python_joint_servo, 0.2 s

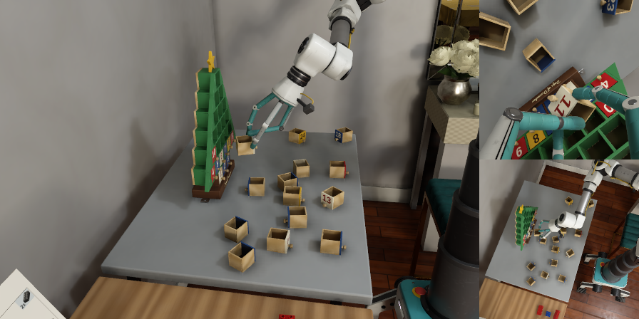R joints 68 37 -106 110 26 -64 76, 615 -63 158, 54 8 -84, 79 31 54, 44, tips 0 30 179, 26 12 201, -24 12 202. Torso joints 522. Camera 515 976 653, 12 -88 -47, -99 -12 -5
arm.servo_j([1.191, 0.641, -1.854, 1.925, 0.457, -1.124, 1.327])
arm.gripper.move(0.044)
arm.move_thumb(0.000, 0.030, 0.179)
arm.move_index(0.026, 0.012, 0.201)
arm.move_middle(-0.024, 0.012, 0.202)
torso.move(0.522)

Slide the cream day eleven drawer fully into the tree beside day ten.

arm.servo_j([1.099, 0.557, -1.792, 1.811, 0.291, -1.175, 1.582])
arm.gripper.move(0.029)
arm.move_thumb(0.000, 0.029, 0.180)
arm.move_index(0.017, 0.011, 0.200)
arm.move_middle(-0.016, 0.011, 0.200)
